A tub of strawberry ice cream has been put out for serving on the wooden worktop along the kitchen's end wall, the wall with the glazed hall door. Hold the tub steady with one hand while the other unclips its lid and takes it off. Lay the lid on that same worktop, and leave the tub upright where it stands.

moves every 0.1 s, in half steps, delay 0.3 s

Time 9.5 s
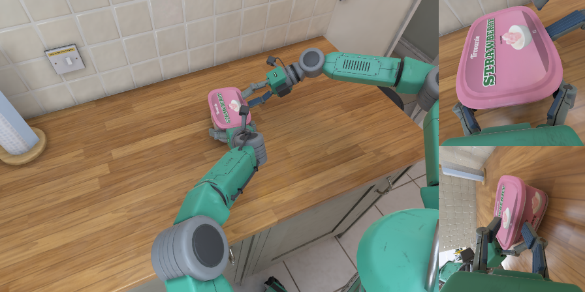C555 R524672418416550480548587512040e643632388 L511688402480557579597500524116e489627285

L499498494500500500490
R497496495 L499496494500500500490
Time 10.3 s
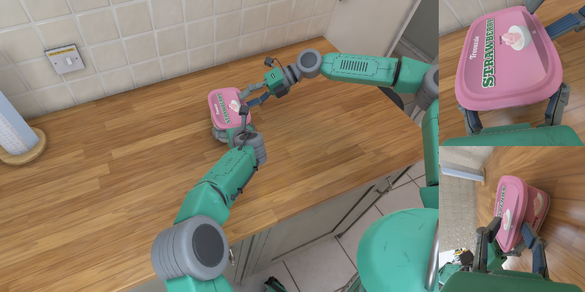C555 R522672417416550480549586512040e642632388 L511688402481558579597500524101e489627285

R499484494 L501496496
R499482494
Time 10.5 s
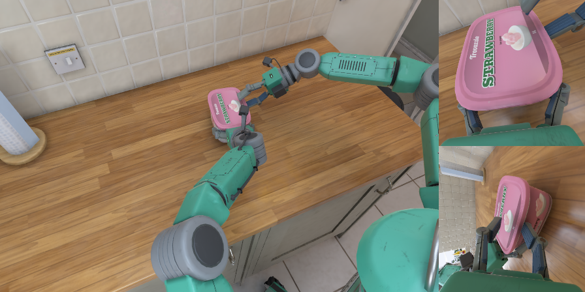C555 R521672417416550480549586512041e641631388 L511688402481558579597500524100e489627285

R499482494
R498488496
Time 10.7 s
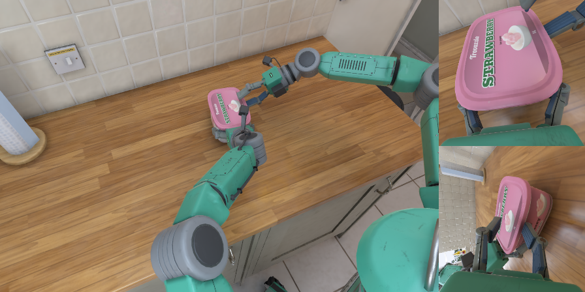C555 R521671417416551480549586512041e640631388 L511688402481558579597500524100e489627285

hold
hold
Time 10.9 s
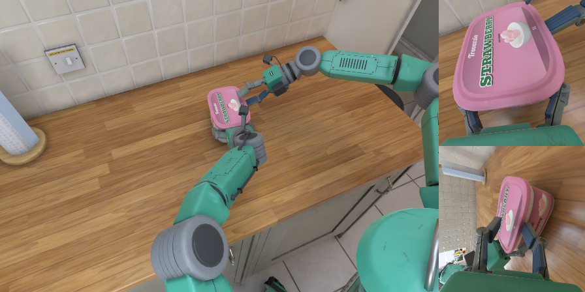C555 R521670417416550480549586512041e641630388 L510688402480558579597500524100e489627285

hold
R511498499502500488540
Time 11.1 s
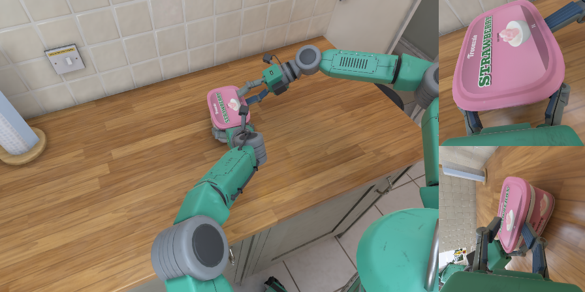C555 R520669417416550480549586512040e640630388 L511688402480558579597500524101e489627285

R520498501505500475540
R510492498509500464540
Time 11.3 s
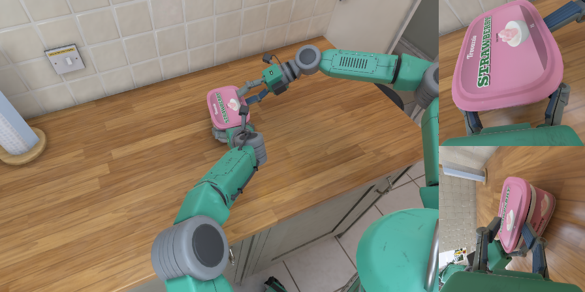C555 R520669417416550480549586512040e640630388 L511688402480558579597500524101e489627285

R494490495511500455540 L499496494500500500500
R481486492512500450540
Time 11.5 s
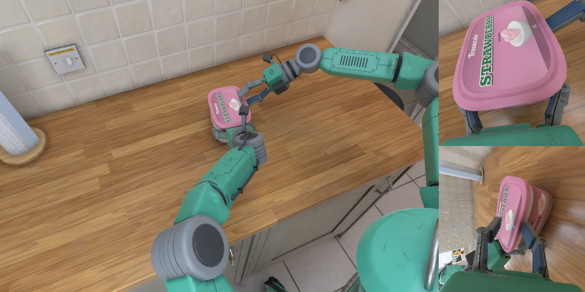C555 R522669418419555480554583513040e640628388 L511688402480558579597500524101e489627285

R476486491513500449540 L498496496
R473486488513500449535e388456470
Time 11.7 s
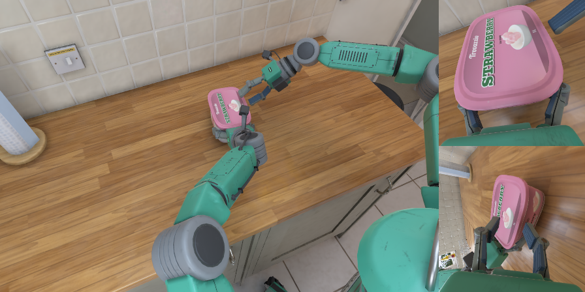C555 R523669418428567482565574516056e637622386 L511688402480558579597500524100e489627285

R470490489513500449500e379472468
R468498489513500449500e370488463
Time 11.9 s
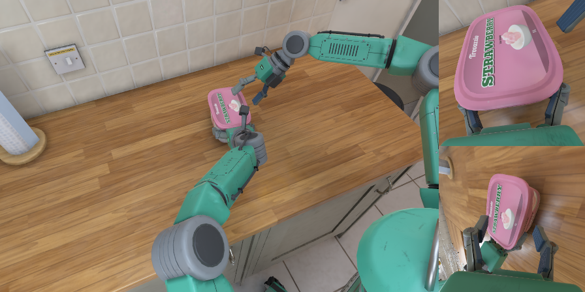C555 R520668417442580485578560519080e627614383 L511688402480558579597500524100e489627285

R463506488512500450500e366512462
R462520487512500453500
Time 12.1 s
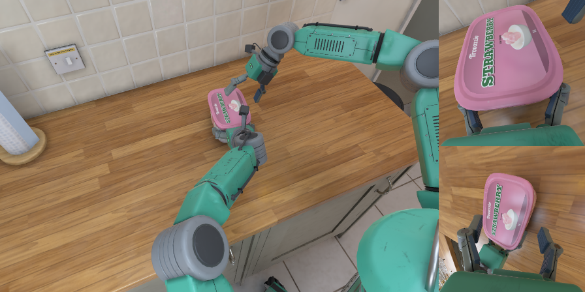C555 R517666416458590489588543521108e616608379 L511688402480558579597500524100e489627285

R465532486513500459500
R478534489507500475500
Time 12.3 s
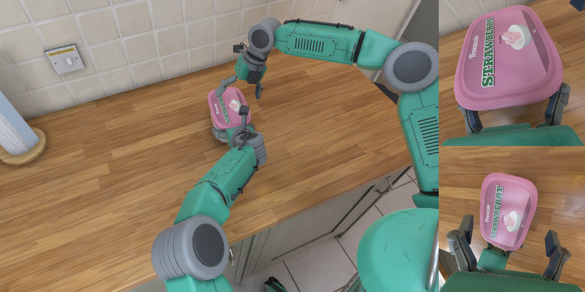C555 R514667416476597494594525523115e602606375 L511688402480558579597500524100e489627285

R492530494
R504516498
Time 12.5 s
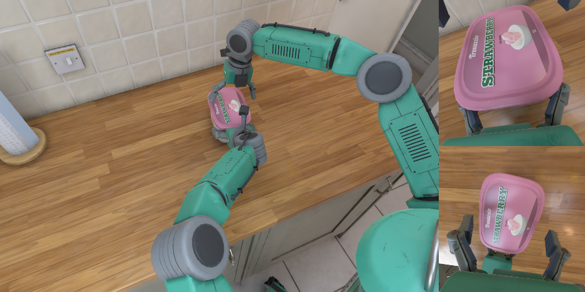C555 R510670415493600498597507523115e588608371 L511688402480558579597500524100e489627285

hold
hold
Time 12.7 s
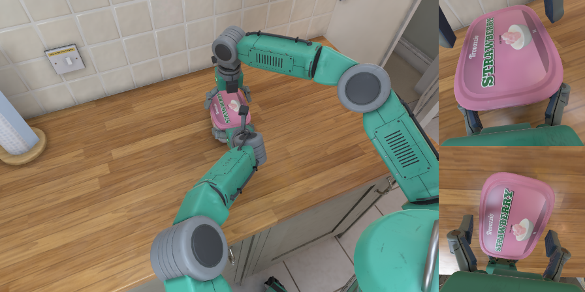C555 R507674414500600500597500523116e580612368 L510688402480558579597500524100e489627285

hold
L501496496
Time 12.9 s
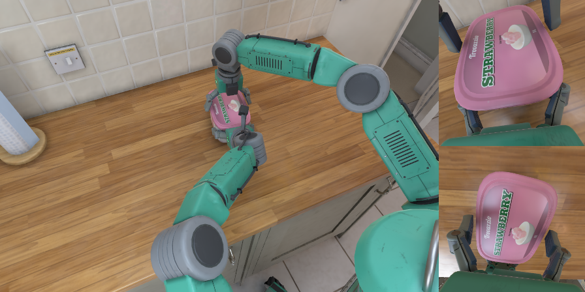C555 R508675414500600500597500523116e580612368 L510688402480558579597500524100e489627285

hold
R501496496501500498460
R501496496501500498460
R499496494500500500460
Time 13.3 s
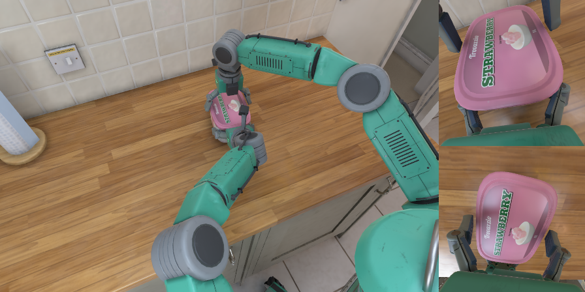C555 R508675414500600500597500523115e580612369 L511688402480558579597500524100e490627285

R501498496
R501498496500500500460
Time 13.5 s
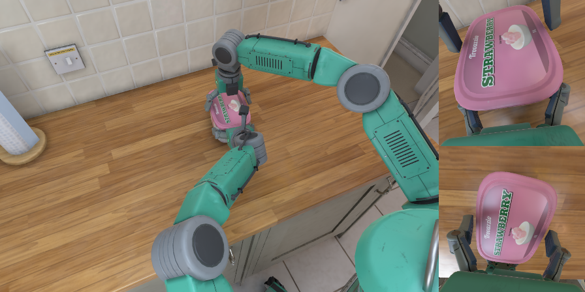C555 R508675414501600500597499523116e580612368 L511688402480558579597500524100e490627285

R501498496500500500490
R501490496500500500490
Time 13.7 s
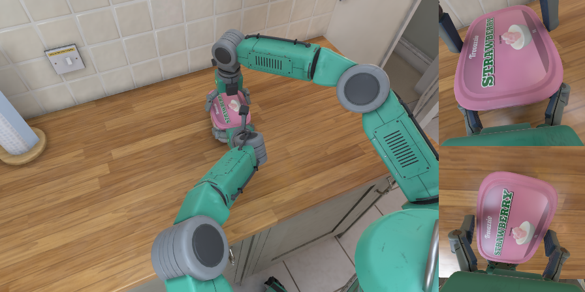C555 R508675414501600500597500523111e579612368 L511688402480558579597500524100e490627285

R501478498500500500490
R506466505
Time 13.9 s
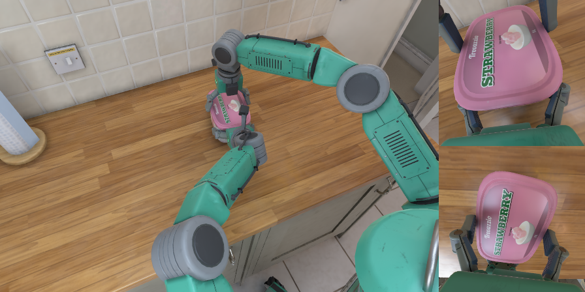C555 R508675414501600500597499523110e579612368 L511688402480558579597500524100e490627285

R516460515
R542466521
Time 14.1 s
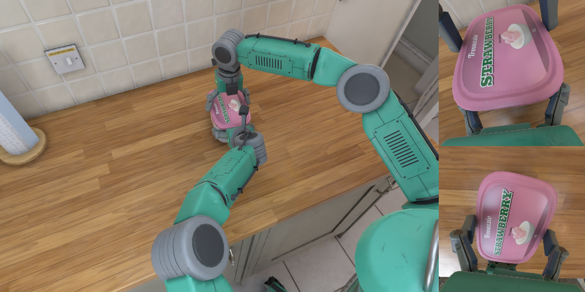C555 R508674414501600500597499523110e579612368 L511688402480558579597500524100e490627285

R576480521
R600490517
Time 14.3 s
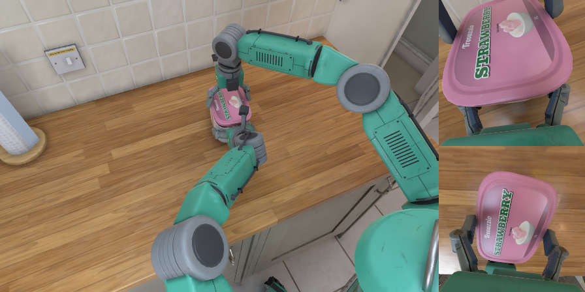C555 R508670415501600500597499523110e579612368 L511688402480558579597500524100e490627285

R609494515e597472523
R605496514
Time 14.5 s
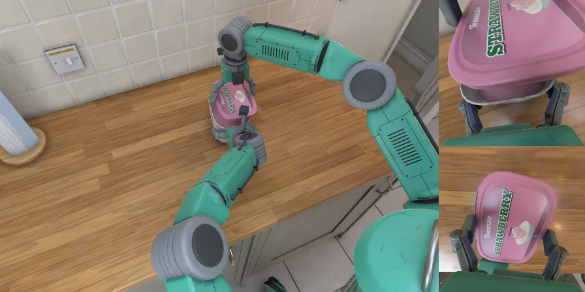C555 R514668418501600500597499523110e582610369 L511688402480558579597500524100e490627285

R604498515
R594514512
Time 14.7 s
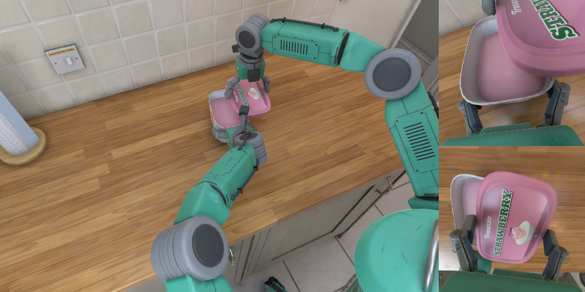C555 R526667421500600500597500523110e592605370 L511688402480558579597500524100e490627285

R576544508
R550572505e535524524
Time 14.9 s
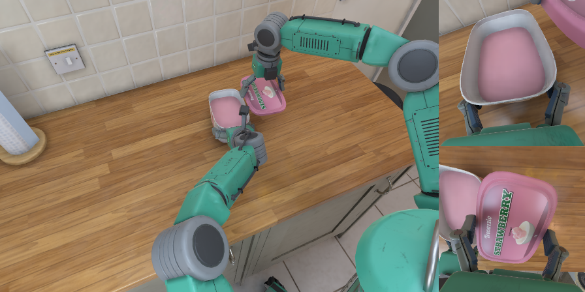C555 R537667423500600500597500523110e604602372 L511688402480558579597500524100e490627285

R520590501e508536528
R504588498e493538525
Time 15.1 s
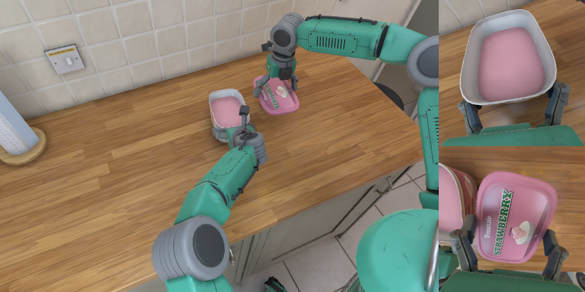C555 R547670424500600500597500523110e613600373 L511688402480558579597500524100e489627285

R498568496
R500544497
